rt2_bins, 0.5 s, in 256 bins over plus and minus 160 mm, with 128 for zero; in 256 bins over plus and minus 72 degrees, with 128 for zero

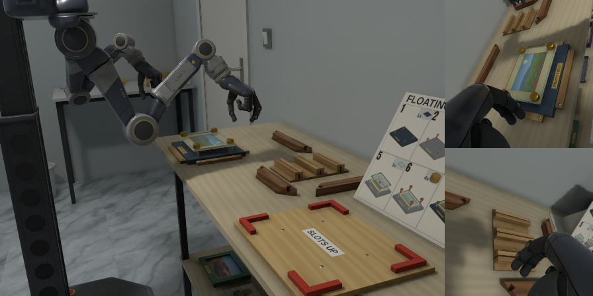R 544 -239 167, 0 0 -100, 86 -51 0, 41, tips 15 18 124, 24 74 125, 6 74 125, -10 40 66, -22 39 59. L 336 197 192, -1 0 -100, -69 72 0, 52, tips 15 -13 125, 23 -80 125, 6 -81 125, -10 -40 66, -21 -40 59. Base. Camera 46 -1469 463, 31 91 -28, 94 -34 -5

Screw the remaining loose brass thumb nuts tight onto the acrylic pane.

0 129 176 101 128 128 164 161 129 128 128 128 127 128 128 127 128 128 128 128 128 128 128 128 128 128 128 128 128 116 128 128 128 128 128 128 128 128 128 128 128 128 128 128 128 128 128 128
